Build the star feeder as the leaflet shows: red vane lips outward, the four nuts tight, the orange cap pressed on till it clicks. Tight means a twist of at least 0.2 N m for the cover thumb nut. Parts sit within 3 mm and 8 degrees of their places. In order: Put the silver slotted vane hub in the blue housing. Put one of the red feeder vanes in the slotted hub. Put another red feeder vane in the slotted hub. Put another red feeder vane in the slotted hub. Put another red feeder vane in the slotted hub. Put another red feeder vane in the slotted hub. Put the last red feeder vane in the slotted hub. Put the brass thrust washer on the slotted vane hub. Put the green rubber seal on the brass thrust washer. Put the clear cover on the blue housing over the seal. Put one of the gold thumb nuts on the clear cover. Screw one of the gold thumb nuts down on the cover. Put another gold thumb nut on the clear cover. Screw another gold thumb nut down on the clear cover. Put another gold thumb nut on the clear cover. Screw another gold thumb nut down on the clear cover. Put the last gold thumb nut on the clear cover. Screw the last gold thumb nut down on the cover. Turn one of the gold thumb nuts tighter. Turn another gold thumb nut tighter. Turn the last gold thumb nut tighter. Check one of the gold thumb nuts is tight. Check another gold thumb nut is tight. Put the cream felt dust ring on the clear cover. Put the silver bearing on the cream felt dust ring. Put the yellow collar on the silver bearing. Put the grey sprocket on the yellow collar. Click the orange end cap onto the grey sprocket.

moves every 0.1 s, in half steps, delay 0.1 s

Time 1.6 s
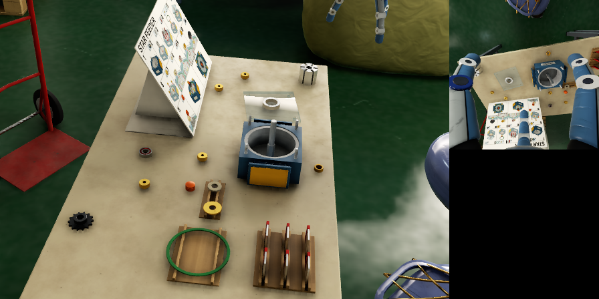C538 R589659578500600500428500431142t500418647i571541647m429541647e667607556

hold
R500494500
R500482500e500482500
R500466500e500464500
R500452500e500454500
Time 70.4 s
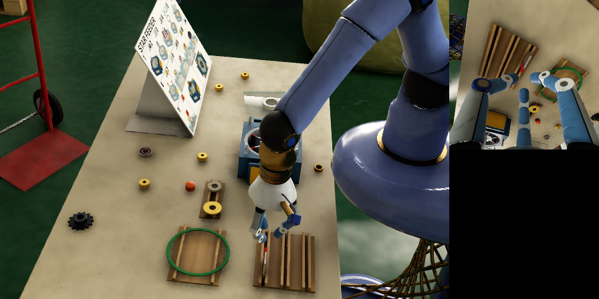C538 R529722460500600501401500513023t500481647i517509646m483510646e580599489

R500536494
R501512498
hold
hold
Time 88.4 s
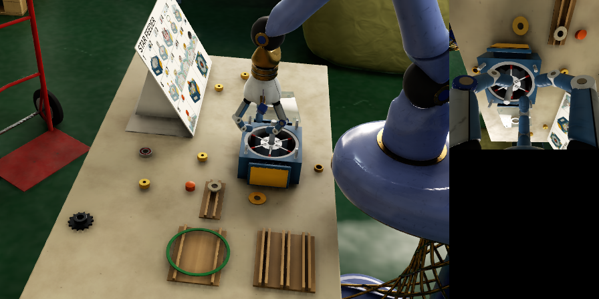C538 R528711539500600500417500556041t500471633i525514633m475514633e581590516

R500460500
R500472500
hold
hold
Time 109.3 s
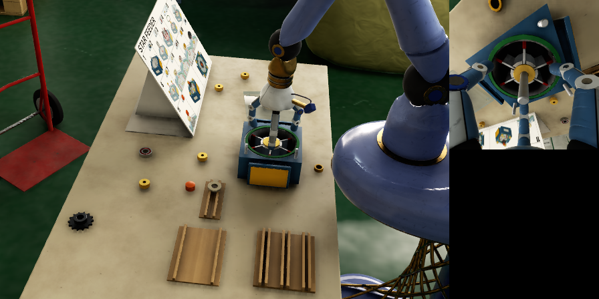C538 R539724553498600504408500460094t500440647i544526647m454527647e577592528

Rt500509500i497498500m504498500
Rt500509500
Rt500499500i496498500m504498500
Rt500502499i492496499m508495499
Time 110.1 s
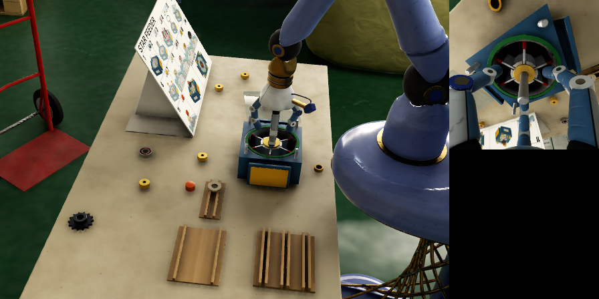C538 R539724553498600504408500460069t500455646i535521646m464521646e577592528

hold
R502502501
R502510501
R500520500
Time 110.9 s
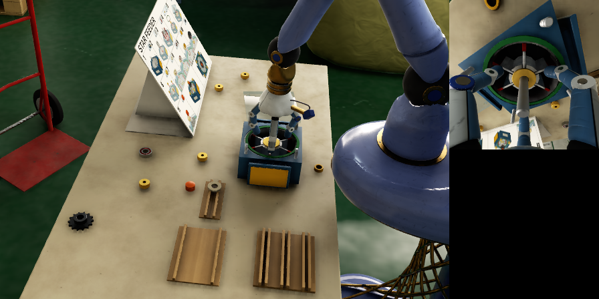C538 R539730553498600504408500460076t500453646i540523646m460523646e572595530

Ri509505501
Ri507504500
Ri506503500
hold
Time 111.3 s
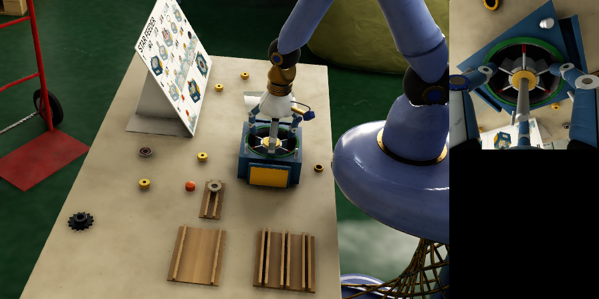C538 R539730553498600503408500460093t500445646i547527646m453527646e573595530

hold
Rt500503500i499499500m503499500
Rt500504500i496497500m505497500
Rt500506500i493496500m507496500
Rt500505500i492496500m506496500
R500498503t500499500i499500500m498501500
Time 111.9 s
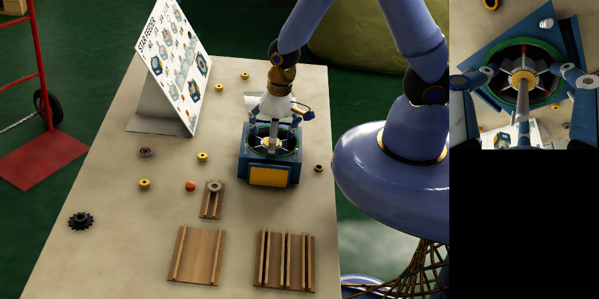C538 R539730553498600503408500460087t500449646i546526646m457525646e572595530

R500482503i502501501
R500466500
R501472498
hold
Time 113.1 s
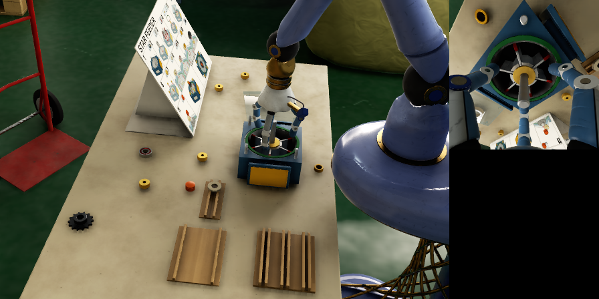C538 R539726553500600501401500490088t500448646i545526647m455526646e574594528

R500518500498526499500
R501520498t500497500i502502499m498502500
R500514500t500495500i504502499m496503500
Rt500496500i504502500
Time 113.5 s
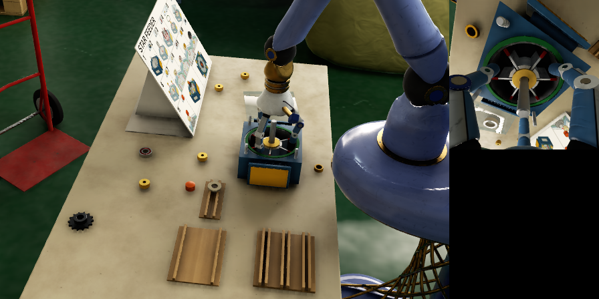C538 R539729553502600500401502510089t500447646i545526647m455526646e570596527

hold
Rm497501500
Ri502501500
hold
Ri503501500m496501500
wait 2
Rt500501500i500499500m500499500
Rt500505500i495497500m506496500
R500486500i494496500m507496500
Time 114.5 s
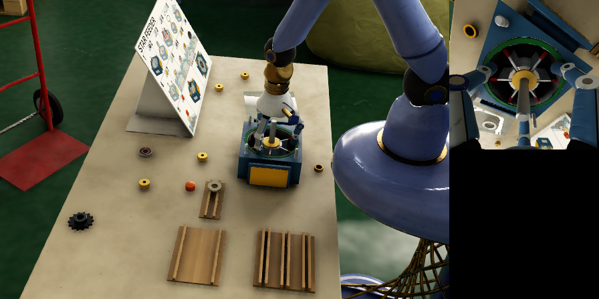C538 R539730553502600500400502510095t500444646i547528647m453528646e570596528

R500462500t500505500i494496500m507496500
R500444503t500505500i494497500m506497500
R499436510i497498500m503498500
R495446536t500505500i496498500m503498500
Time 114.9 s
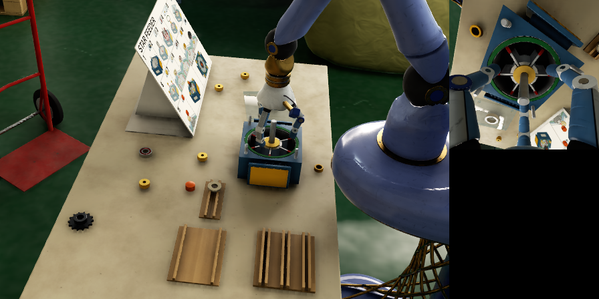C538 R539723553501600500400501510080t500450646i541524647m460523646e575593526

R494464571t500505500e504498514
R494488601t500502500m502499500
R500512616t500504500i493496499m507496499
R507530623t500501500i498499500m502499500
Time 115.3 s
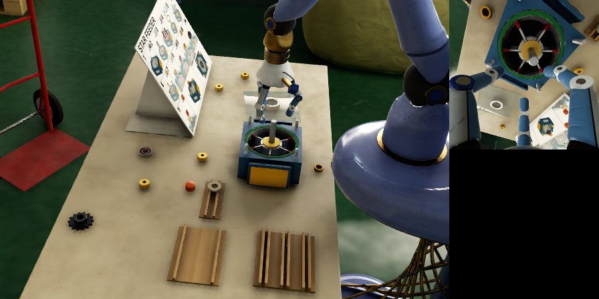C538 R538715566501600500400501510071t500456646i538522647m463522646e577592529

R514544624502500501500t500501500i501501500m499501500
R517552618i503502500
R520556618
R519554612
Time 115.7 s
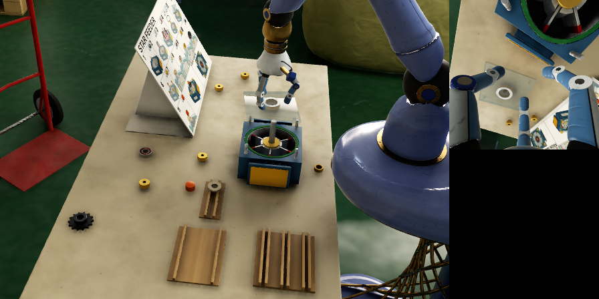C538 R540724592502600499400502510068t500457646i536521647m464521646e568601545

R519548606
R515540587
R507534562503500503500
R502524534
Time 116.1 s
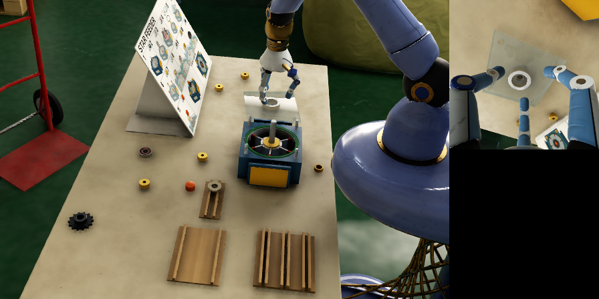C538 R544734613502600499400502510070t500457647i537522646m463522646e565612562

R499510513
hold
hold
hold
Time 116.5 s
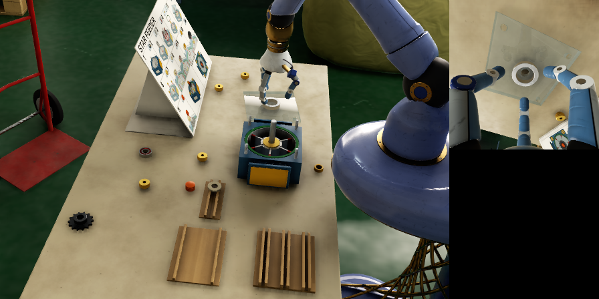C538 R545737618501600500400501510070t500457647i537522646m463522646e565615565

R500500500
R500502500
R500514497
R498524496t500503500i498499500m502498500
R498530499t500504499i495497499m505497499
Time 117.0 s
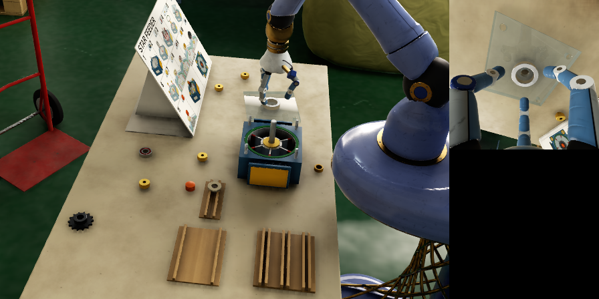C538 R545739617501600500400501510070t500457647i537522646m463522646e564616566

R500528500t500515497i481489495m519489495
R501516498t500502500i498498500m502499500
R500504500t500497501i504502501m496502501
Ri508505503m492505503
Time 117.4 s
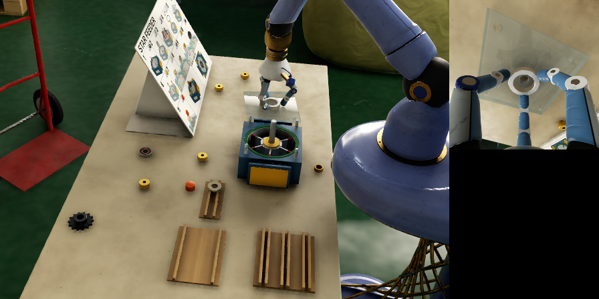C538 R544743617501600500400501510048t500467645i528516645m473516644e563618567

Rt500502501i499500501m501500501
Rt500510500i492496500m508496500
Rt500503500i494497499m505497499
Rt500514495i481489493m519489493
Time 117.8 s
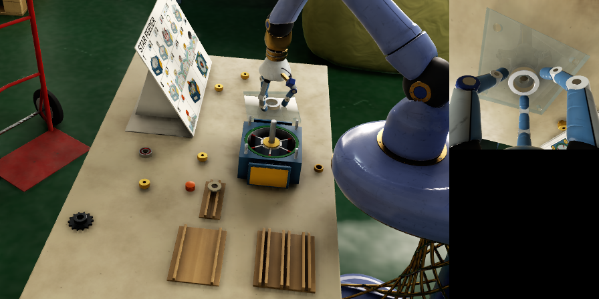C538 R544743617501600500400501510054t500465647i531518647m470518647e563618568

Rt500525489i469482483m531482483
Rt500533484i462478474m539478474
hold
hold
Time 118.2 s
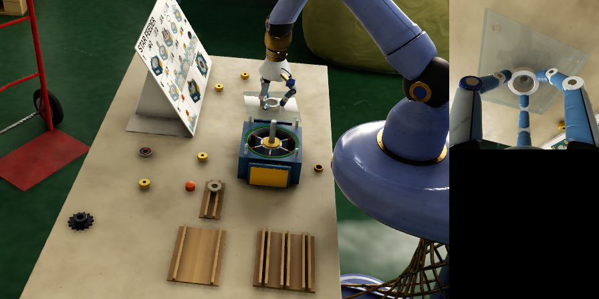C538 R544744617501600500400501510044t500470645i526515645m475515645e563619568

Rt500530485m537478475
hold
hold
R501496498
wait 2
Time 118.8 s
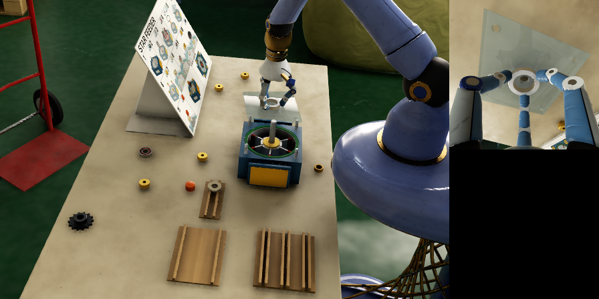C538 R545744617501600500400501510043t500470645i526515645m475515645e563618568

hold
R501470496
R501440487e507462464
R497410463500504500500e514442441
R493394438500506500500
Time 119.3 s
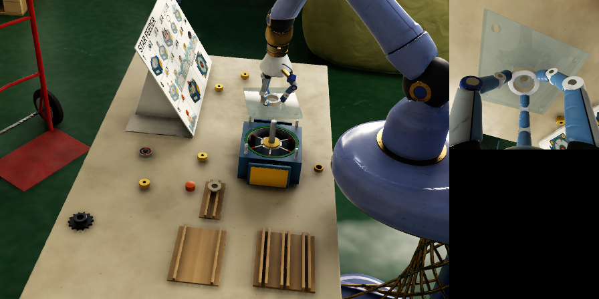C538 R545738616501600501400501510043t500470645i526515645m475515645e564614564

R491392416500508497500
R491400400500510497500
R491410389498510499500
R493420380498510499500
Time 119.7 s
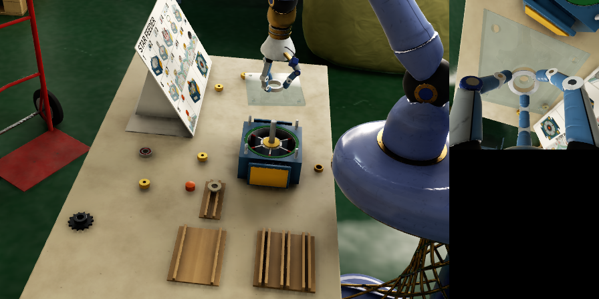C538 R543717600501600501401501515043t500470645i526515645m475515645e572599546

R491440373498512499500
R491466367498512499500
R489490366498508499500i462480475m536477475
R491506376498506499500
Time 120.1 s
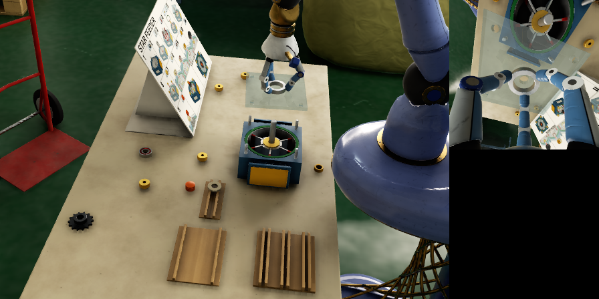C538 R541704574500600502403500523043t500470645i526515645m475515645e585589530

R492516406
R494520437
R498514469
hold
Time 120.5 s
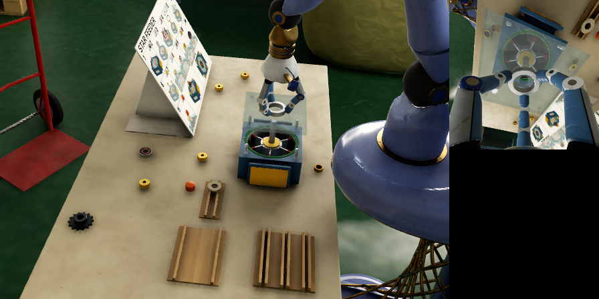C538 R539707554501600502403500526043t500470645i526515645m475515645e589587524

R501498498
hold
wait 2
R500498500
R500500500
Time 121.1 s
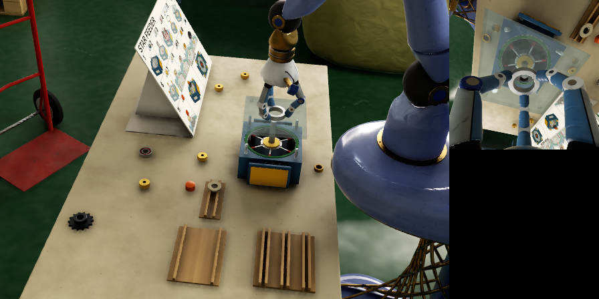C538 R539708553501600501403501526043t500470645i525515645m475515645e588587524

hold
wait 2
R499498502
R496502502498502499500
R496504502498504499500
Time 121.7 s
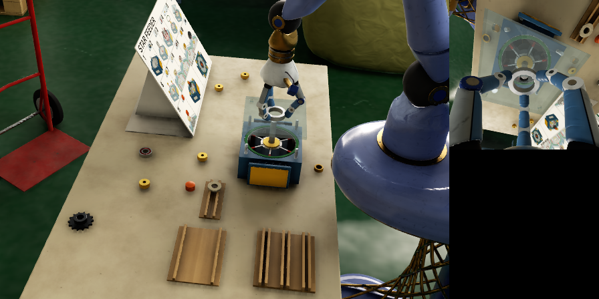C538 R539708553501600501403501526043t500470645i525515645m475515645e588587524

R499508502
R502508501
R503510500
R500510500
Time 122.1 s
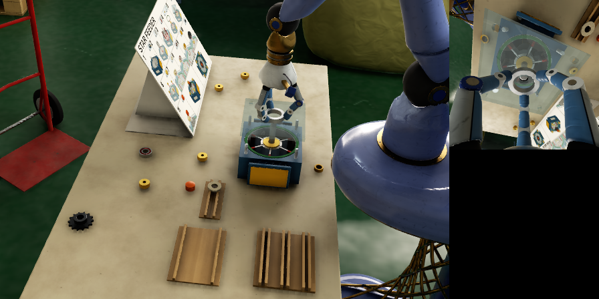C538 R538710553502600500404502528043t500470645i525515645m475515645e586588524

R500510500
R500508500
R501508498
R500510500
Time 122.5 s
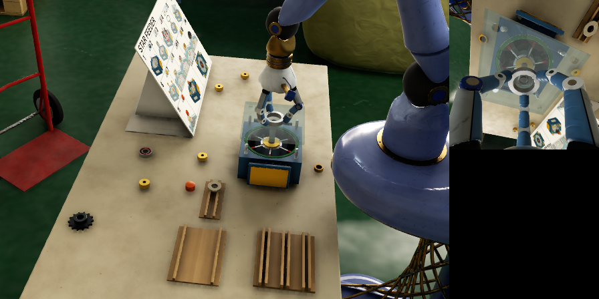C538 R538713553502600500404502528043t500470645i525515645m475515645e584589525

R500510500
R500508500
R500508500
R500510500
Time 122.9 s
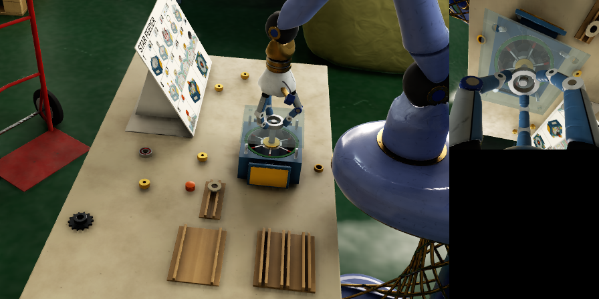C538 R538715553502600500404502528043t500470645i525515645m475515645e582590525

R500510500e488506495
R500510500
R500508500i462479474m537479474
R502508501
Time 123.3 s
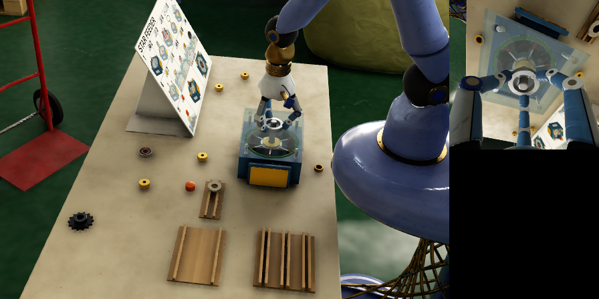C538 R538718553502600500404502528043t500470645i525515645m475515645e579591524

R500510500
R500510500
R500510500
R500508500
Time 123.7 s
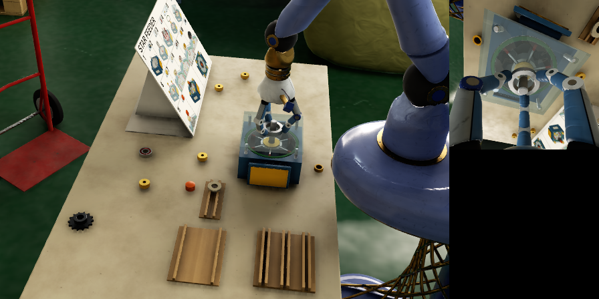C538 R538720553502600500404502528043t500470645i526515645m475515645e577592525

R500508500
R500510500
R500510500
R500510500
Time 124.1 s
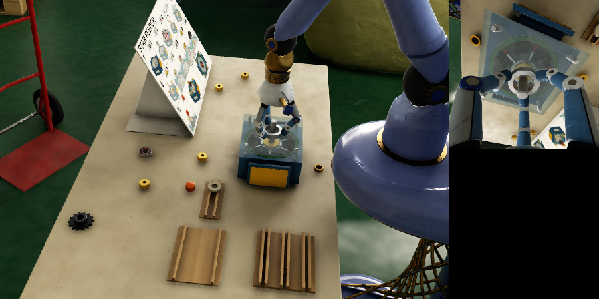C538 R538723553502600500404502528043t500470645i526515645m475515645e575593525

R500508500
R500510500
R500510500
R500510500499500502500
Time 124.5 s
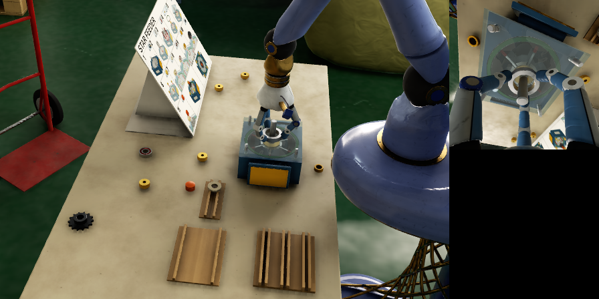C538 R538725553502600500404502528043t500470645i526515645m475515645e573594526

R500508500
R500498500500500500500
hold
hold
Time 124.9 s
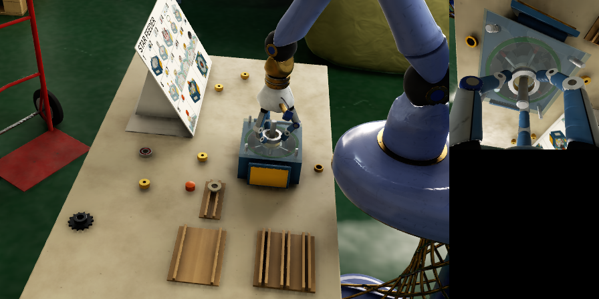C538 R538726553501600500404501528043t500470645i526515645m475515645e573595526

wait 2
R500498500
R500498500500498500500
R500498500500490500500
R500498500500484500500
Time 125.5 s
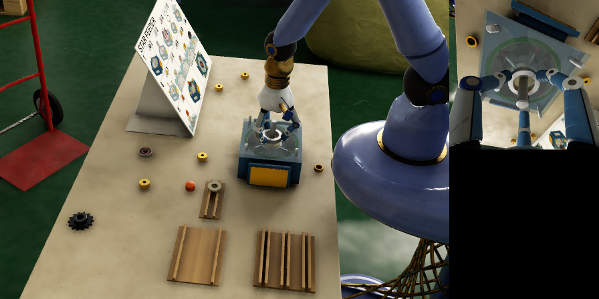C538 R538726553501600500404501527043t500470645i525515645m475515645e573595526

R500498500500482500500
R500498500500480500500
R499498502500480500500i465477475
R499498502500480500500
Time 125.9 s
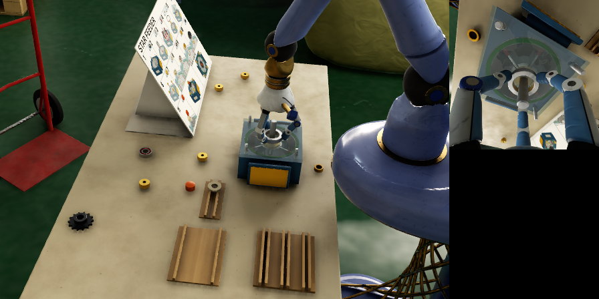C538 R539726553501600500401501514044t500470645i522517645m472512645e573594527

R499498502500484500500i468475476m542484474
R500498500500502500500
Ri470473476m544486474
hold
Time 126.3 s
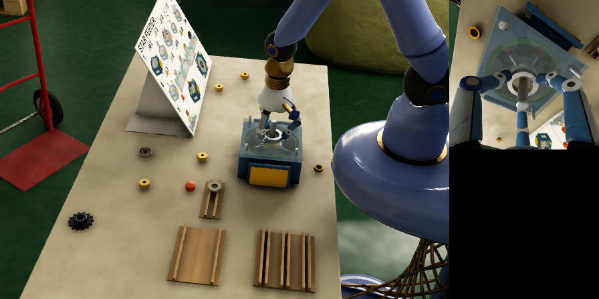C538 R539726552501600500401501512044t500470645i521518645m471512645e573594527

hold
Ri470472476m544486474
R500500503t500526488i473476480m539487478
Rt500511496i488489494m518494494
Rt500499500i499500500m500500501
Rt500499500i500501500m499500500
Rt500499500i501501500m499501500
Rt500499500i501500500m499501500
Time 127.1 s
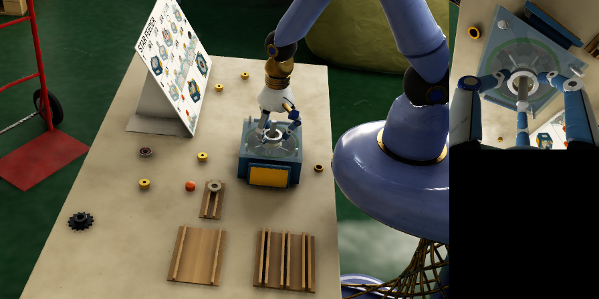C538 R539726553501600500401501511048t500467646i524519646m469513646e573594527

R500500500t500496500i504501500m497503500
Rt500494500i508502500m496506500
Rt500495501i509501501m496507501
Rt500498501i506500501m497507501
R500498500i504499501m498505501
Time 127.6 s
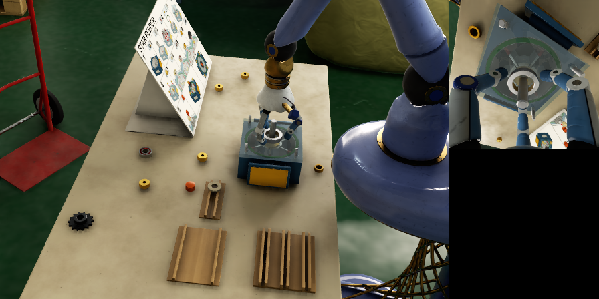C538 R539726553501600500401501511060t500461646i530521646m466517646e573594527

R500478500m498504501
R500450500t500502500i500498500m500501500
R498428499t500505500i496497500m506495500
R493418496t500505500m510493500
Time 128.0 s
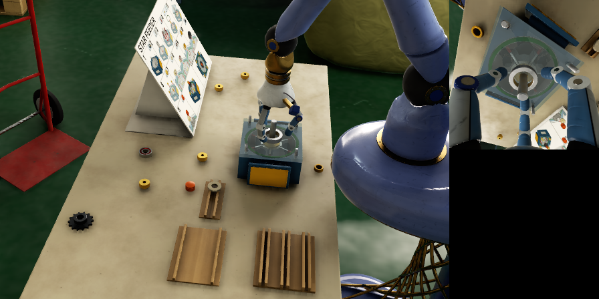C538 R538721553501600500401501511064t500461647i534519647m464522647e578592526

R464434487t500505500i495498500
R429462475t500505500i495498500m505497500
R395494462t500503499i496498499m503498499
R378518455t500511496i486492495m513492494
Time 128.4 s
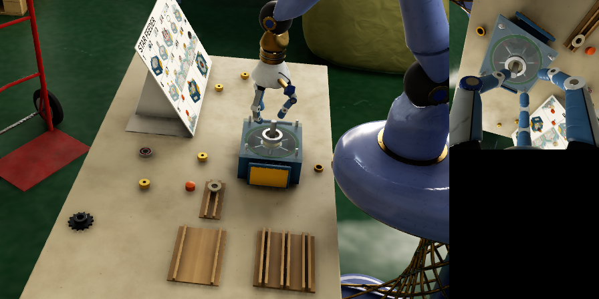C538 R531708550501600500401501511048t500468647i528516647m473516647e583589524

R373538454t500501500i499499500m500499500
R373550454
R375558455
R379562456
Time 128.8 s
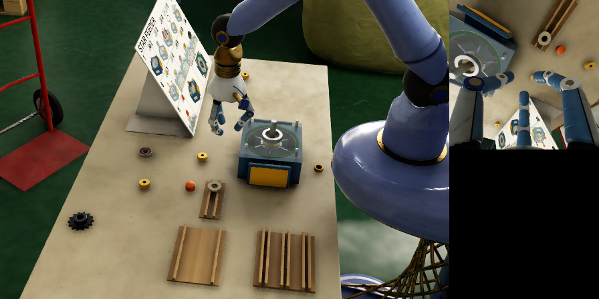C538 R505714541503600500401503511038t500472646i523513646m477513646e564601519

R378564458m499501500e415598479
R378564458
R381562457
R390554462
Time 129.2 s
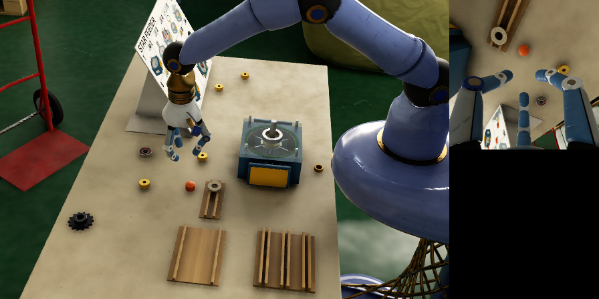C538 R480727532503600501401503511043t500470646i526515646m474515647e545622515

R413546472
R439538482
R468524491
R489510498499500504500
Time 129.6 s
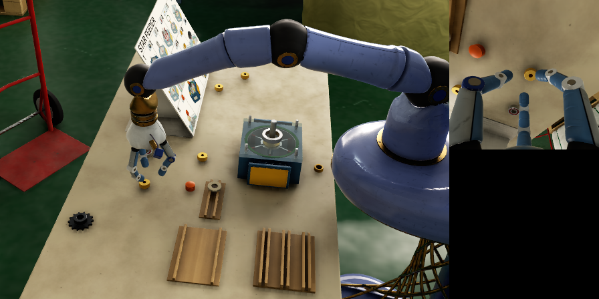C538 R461737525503600501401503510043t500470646i526515646m474515646e535645516

hold
hold
R497514500
R497528500t500502500i498499500m502499500
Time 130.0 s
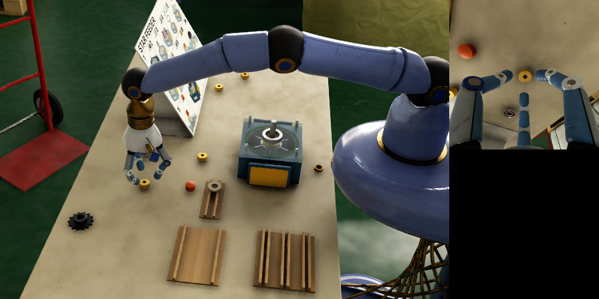C538 R460739525501600500401501510043t500470646i526515646m474515646e535646516

R499534502t500503499i496498499m504498499
R499530502t500509497i489494496m512493496
R500518500t500501500i498499500m502499500
Rt500507498i492495497m508495497
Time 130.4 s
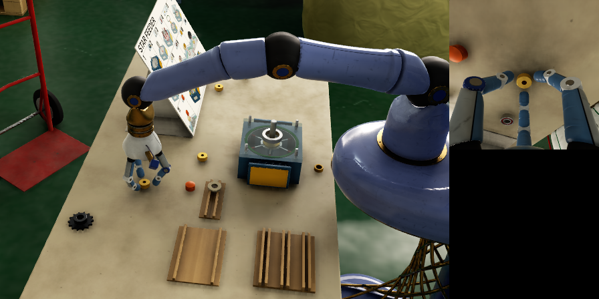C538 R459745525501600500401501510034t500474645i521512645m479512645e534651516

R500500500t500497502i505503502m495503502
Rt500499502i501501502m499501502
Rt500503502i500500502m496502502
Rt500504501
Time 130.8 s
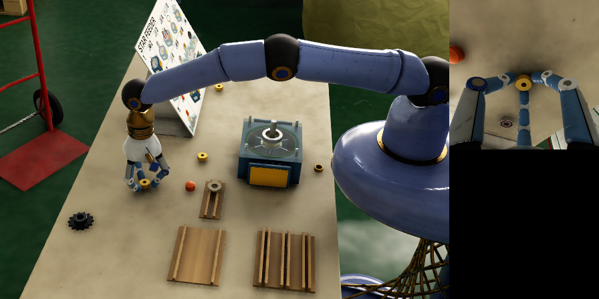C538 R459746525501600500401501510032t500475646i520512646m480512646e533651517

Rt500506500i496498500
Rt500505499i496498500
Rt500502499i496498500
Rt500504498i496497498m505498498
